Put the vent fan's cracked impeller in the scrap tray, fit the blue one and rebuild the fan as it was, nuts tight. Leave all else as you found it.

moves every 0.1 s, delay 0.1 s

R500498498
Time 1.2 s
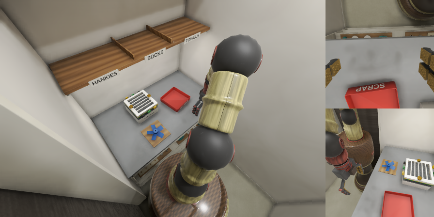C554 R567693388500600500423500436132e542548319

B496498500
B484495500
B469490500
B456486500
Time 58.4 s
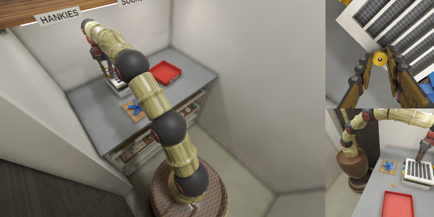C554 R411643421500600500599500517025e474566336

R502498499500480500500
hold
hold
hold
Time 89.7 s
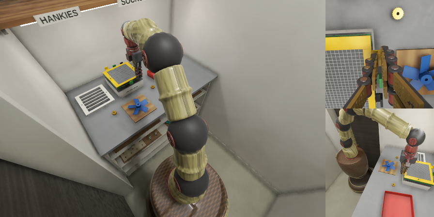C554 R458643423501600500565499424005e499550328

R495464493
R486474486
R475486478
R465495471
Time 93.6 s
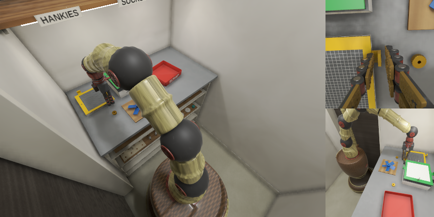C554 R412668386500600500565500424020e479553317

R504472502
R509461506
R516454511
R522452516
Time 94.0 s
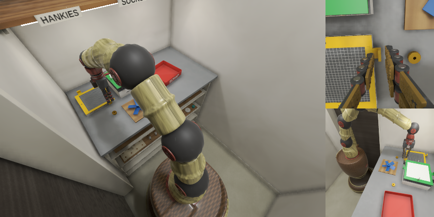C554 R414659387500600500565500424020e481550315

R529461522
R535472529
R541483533
R543490535
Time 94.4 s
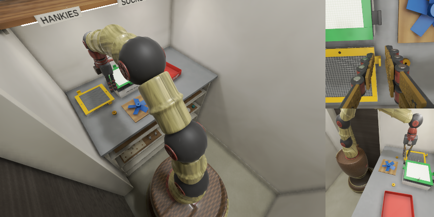C554 R426643397499600500565501424020e489546317

R543494534
R540495532
R533495526
R524496518
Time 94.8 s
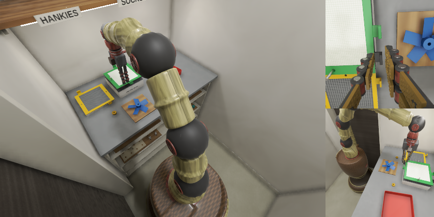C554 R442641410499600500565500424020e495547322

R514496510
hold
hold
hold
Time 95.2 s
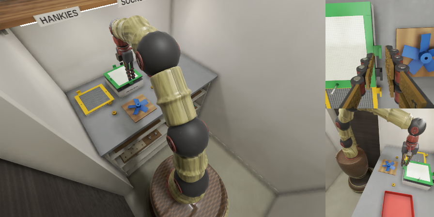C554 R447640414499600500565500424020e496548323

hold
hold
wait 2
R500498498
hold
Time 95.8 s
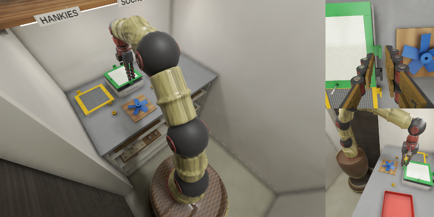C554 R447640414500600500565500424020e496548323

hold
hold
R501505499
R501512499
R501518499
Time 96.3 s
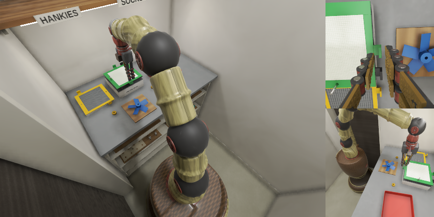C554 R447641414500600500565500424020e495548323

R500518499
R501515499
R501510499
R501504499500500500500
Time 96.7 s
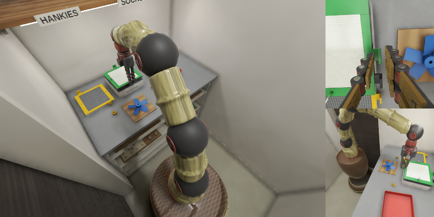C554 R447649414500600500565500424020e495549324

hold
hold
hold
R500498499500500500480
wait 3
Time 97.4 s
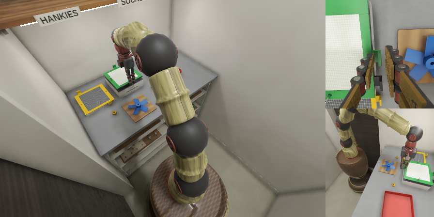C554 R447650414500600500565500424020e495550325

hold
hold
hold
hold
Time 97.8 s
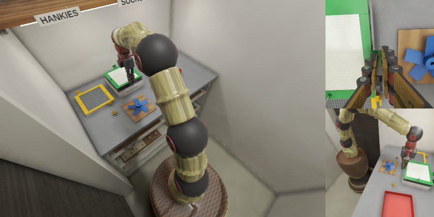C554 R447650414500600500565500424006e495550324

hold
hold
hold
hold
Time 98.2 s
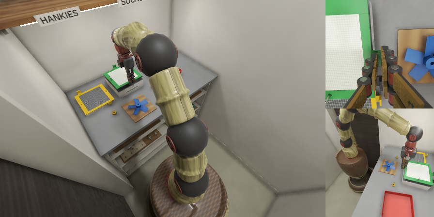C554 R447650414500600500565500424005e495550324

R501493500
R501483499
R501471499
R500462498
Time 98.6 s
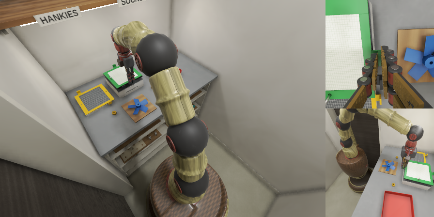C554 R447646414500600500565500424005e495548323

R495463494
R487471488
R476483479
R465494470
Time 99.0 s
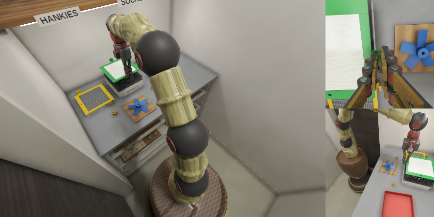C554 R443633411500600500565500424005e494546320

R458500464
R455503461
R455503461
R455503462
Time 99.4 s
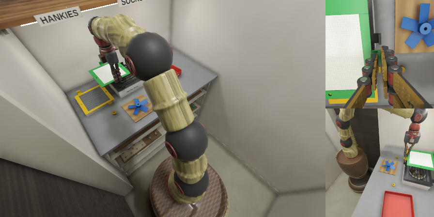C554 R426634397501600500565500424005e489545314

R456506462
R457510463
R464521468
R472535476
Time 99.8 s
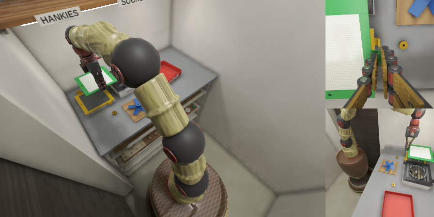C554 R408638383501600500565500424005e481546310

R482546485
R490549491
R495544495
R499537497
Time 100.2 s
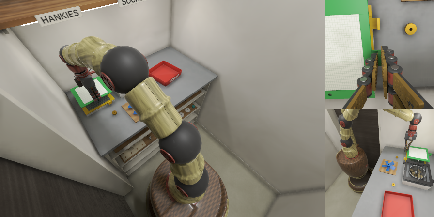C554 R401656377501600500565499424005e476551312

R501526499
R502517500
R502508501
hold
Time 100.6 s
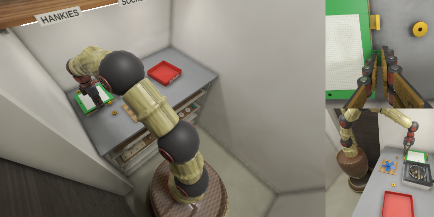C554 R401667376500600500565500424005e474554313

R501499500
hold
hold
R502499500500500500514
hold
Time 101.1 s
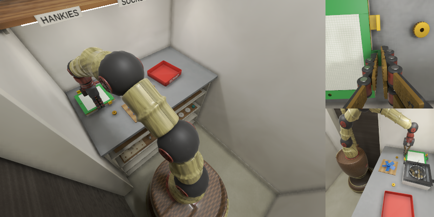C554 R401667376500600500565500424005e474554313

hold
hold
hold
hold
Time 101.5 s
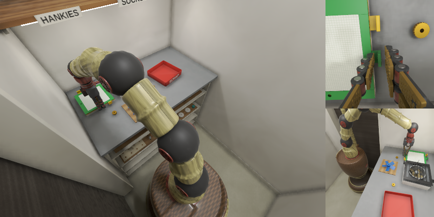C554 R401667376500600500565500424020e474554313

R501493499
R501485500
R504476503
R511471508
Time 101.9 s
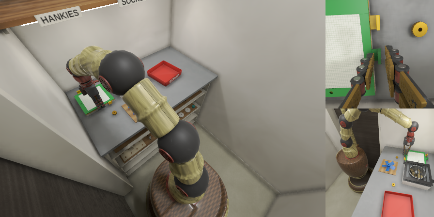C554 R401663377500600500565500424020e475553312

R520469515
R529470522
R534471527
R536472529
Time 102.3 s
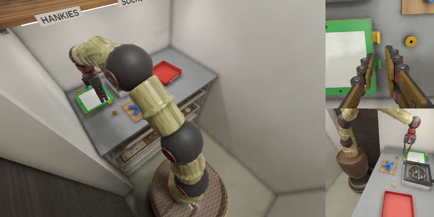C554 R411651385500600500565500424020e482549313

R538475530
R539480531
R539485531
R536489529
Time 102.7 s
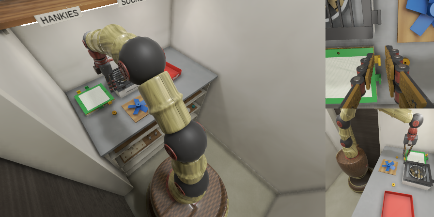C554 R426643397500600500565500424020e488547316

R531493523
R522495517
R513496510
hold
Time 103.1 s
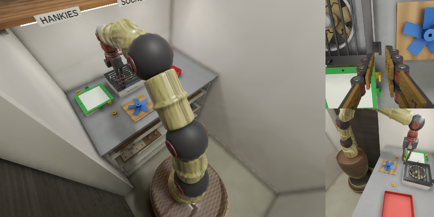C554 R435641404500600499565500424020e491547319

hold
hold
hold
hold
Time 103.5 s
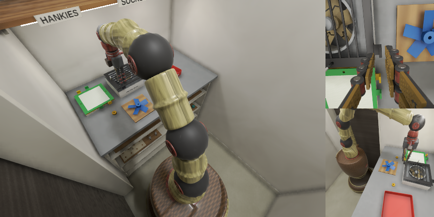C554 R435641404500600500565500424020e492547319

R502505499501500500500
R502512499
R502517499
R501518499
R501515499
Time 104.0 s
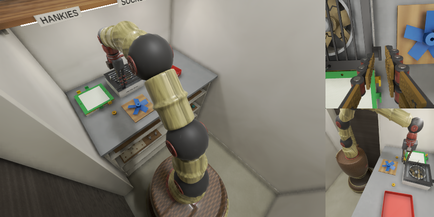C554 R435647404500600501565500424020e491548319

R501510499
R501504500
hold
hold
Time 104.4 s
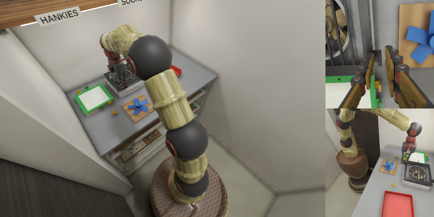C554 R435651404500600501565500424020e491548320

hold
R501498499500500500480
hold
hold
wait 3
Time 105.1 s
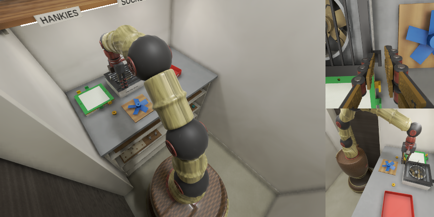C554 R435651404500600500565500424012e491548320

hold
hold
hold
hold
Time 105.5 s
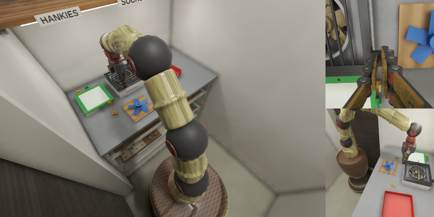C554 R435651404500600500565500424005e491548320

hold
hold
R501493500
R501483499
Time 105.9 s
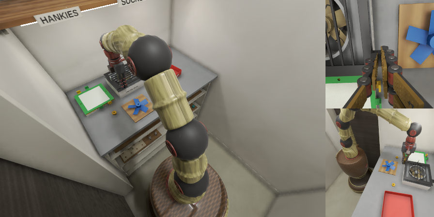C554 R436650404500600500565500424005e491548320

R501470499
R501461499
R497461496
R490468491
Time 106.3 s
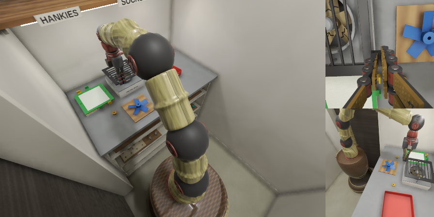C554 R435637404500600500565500424005e492546317

R479480482
R467491472
R459500464
R456502461
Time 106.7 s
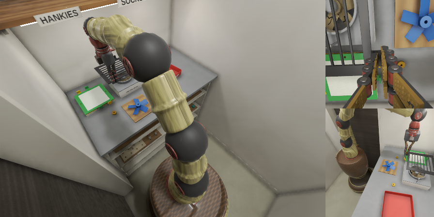C554 R423633394501600500565500424005e488545313

R456503461
R456503461
R456505462
R456507463
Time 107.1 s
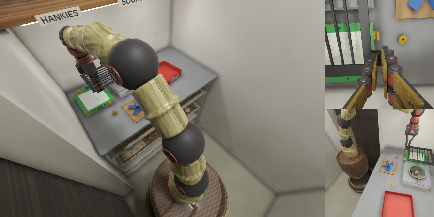C554 R405635379501600501565500424005e481546308

R462517467
R470531474
R481543482
R488548490
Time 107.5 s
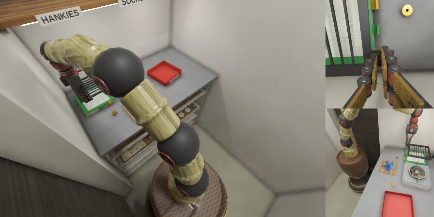C554 R392647368501600500565500424005e473550307

R494544495
R499537498
R502528499500500501500
R502518500
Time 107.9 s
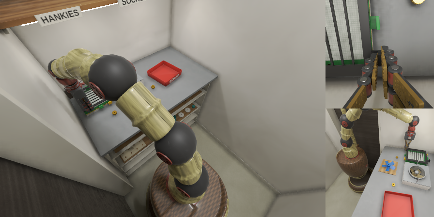C554 R390663366501600500565499424005e470554309

R501508500
hold
hold
hold
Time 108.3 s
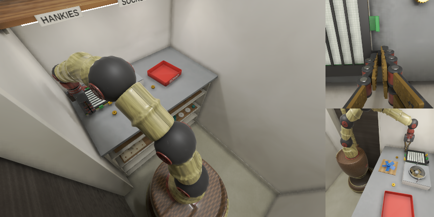C554 R390666366500600500565500424005e469555309

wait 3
R502499501
hold
hold
R502498500
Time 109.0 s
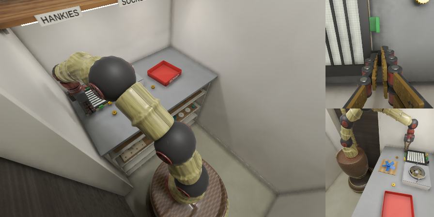C554 R390666367501600500565500424005e469555309

hold
hold
R501498500500500500514
hold
hold
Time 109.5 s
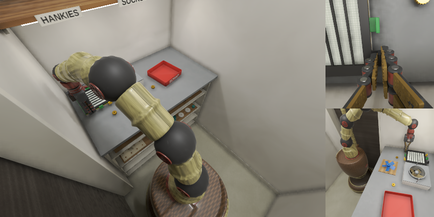C554 R390666367501600500565500424005e469555309

hold
hold
hold
hold
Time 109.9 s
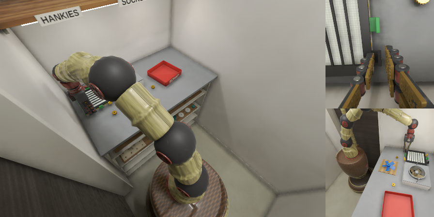C554 R390666367501600500565500424020e469555309

hold
R502493499
R502484499
R505477504
R511476512
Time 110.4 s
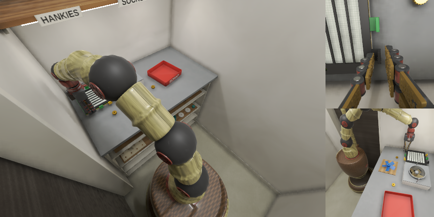C554 R390661367500600500565500424020e470553309

R520480523
R529484533
R535486540
R537487542
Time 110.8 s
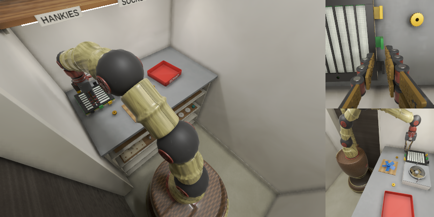C554 R400655379500600500565500424020e476551312

R537487543
R537488542500500500500
R537489543
R537491543
